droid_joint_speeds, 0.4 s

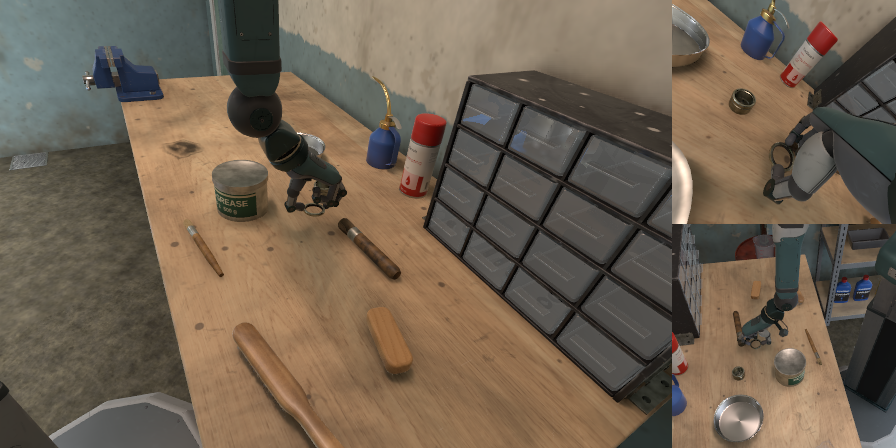R joints 50 69 110 -34 5, 384 -358 37, 1 6 -100, 59 -81 -4, 22, tips 17 21 106, 17 72 108, 6 44 64. Torso joints 935. Camera -154 -522 442, 77 17 -61, 28 -96 9

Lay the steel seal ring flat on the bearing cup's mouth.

[0.00, -0.04, 0.03, 0.01, 0.00, 0.93, 0.000, 0.000, 0.000, 0.000, 0.000, 0.000, 0.000, 0.000, 0.000, 0.000]
